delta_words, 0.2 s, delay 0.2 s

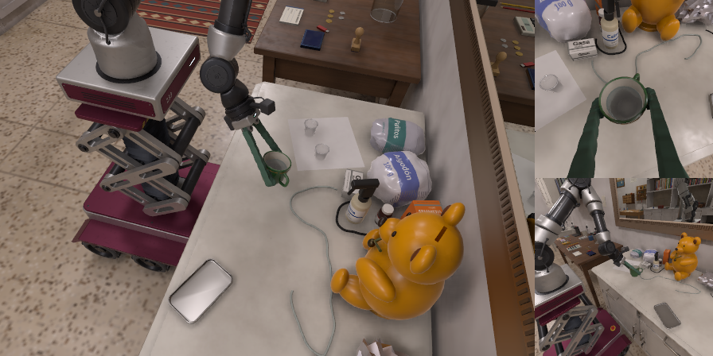R 48 655 509, 49 79 -36, -35 -20 -92, 73. Camera 741, 3 80 59, 100 -4 0

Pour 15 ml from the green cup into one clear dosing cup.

R right 34 up 1 away 74 tipnear 3 ccw 11 tipleft 7 close 17
